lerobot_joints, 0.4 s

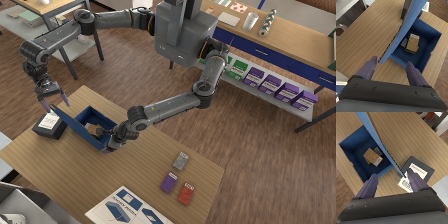R joints 100 30 -110 42 -66 37 -133, 705 -303 183, 22 41 -88, 89 -46 0, 80. L joints 95 15 -99 53 -53 22 -108, 706 27 172, 24 -52 -82, -91 -42 0, 80. Torso joints 355. Base. Camera 853 360 944, -51 -20 -84, -53 84 12
{"right_j1.pos": 100.3, "right_j2.pos": 30.2, "right_j3.pos": -109.5, "right_j4.pos": 41.6, "right_j5.pos": -66.1, "right_j6.pos": 37.3, "right_j7.pos": -132.8, "right_grip.pos": 85, "left_j1.pos": 94.5, "left_j2.pos": 15.1, "left_j3.pos": -98.6, "left_j4.pos": 53.5, "left_j5.pos": -53.2, "left_j6.pos": 21.6, "left_j7.pos": -108.1, "left_grip.pos": 85, "t1.pos": 355.4, "forward.pos": 0.0, "left.pos": 0.0, "turn_left.pos": 0.0}

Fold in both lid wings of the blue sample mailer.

{"right_j1.pos": 99.7, "right_j2.pos": 29.7, "right_j3.pos": -109.4, "right_j4.pos": 41.3, "right_j5.pos": -65.5, "right_j6.pos": 37.0, "right_j7.pos": -132.5, "right_grip.pos": 85, "left_j1.pos": 94.1, "left_j2.pos": 14.2, "left_j3.pos": -98.8, "left_j4.pos": 52.5, "left_j5.pos": -52.7, "left_j6.pos": 21.5, "left_j7.pos": -108.2, "left_grip.pos": 85, "t1.pos": 355.4, "forward.pos": 0.0, "left.pos": 0.0, "turn_left.pos": 0.0}
